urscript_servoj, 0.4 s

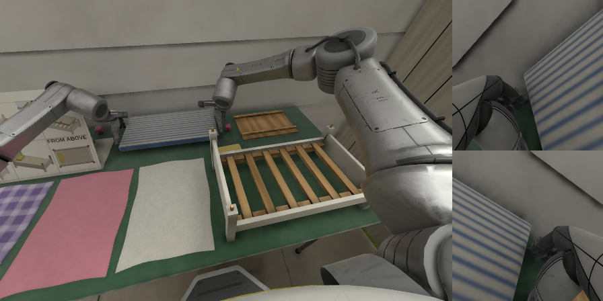R joints 96 42 -103 74 -106 50 -107, 762 -114 38, 0 3 -100, 99 -15 -1, 104, tips 9 -10 133, 25 113 135, 7 113 135, -11 113 132. L joints 59 54 -44 75 -133 71 -147, 771 332 41, 0 14 -99, -99 -11 -2, 104, tips 9 10 133, 25 -112 135, 6 -113 135, -11 -113 131. Torso joints 568. Base. Head -12 46. Camera 136 -16 507, 68 -14 -72, -21 -98 0
servoj([1.6803, 0.7272, -1.7974, 1.2832, -1.8575, 0.8789, -1.8616]) # right
rq_move(0) # right
set_thumb([0.009, -0.010, 0.133]) # right
set_index([0.025, 0.113, 0.135]) # right
set_middle([0.007, 0.113, 0.135]) # right
set_ring([-0.011, 0.113, 0.132]) # right
servoj([1.0298, 0.9483, -0.7644, 1.3167, -2.3164, 1.2405, -2.5635]) # left
rq_move(0) # left
set_thumb([0.009, 0.010, 0.133]) # left
set_index([0.025, -0.112, 0.135]) # left
set_middle([0.006, -0.113, 0.135]) # left
set_ring([-0.011, -0.113, 0.131]) # left
set_torso([0.568])
set_base([0.000, 0.000, 0.0000])
set_head([-0.2084, 0.8017])

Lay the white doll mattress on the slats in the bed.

servoj([1.6807, 0.7230, -1.7965, 1.2797, -1.8567, 0.8804, -1.8614]) # right
set_index([0.025, 0.112, 0.135]) # right
set_ring([-0.011, 0.112, 0.132]) # right
servoj([1.0322, 0.9455, -0.7661, 1.3184, -2.3183, 1.2434, -2.5593]) # left
set_head([-0.2072, 0.8017])
